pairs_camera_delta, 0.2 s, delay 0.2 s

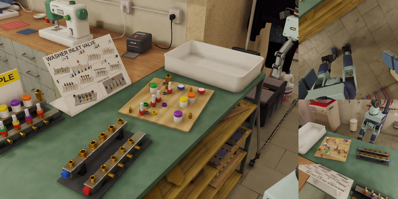R 469 -95 948, 1 85 52, 83 -30 47, 138. Base. Camera 765, -1 -85 -52

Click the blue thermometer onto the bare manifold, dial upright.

base forward=+9 left=-2 turn_left=+0.8
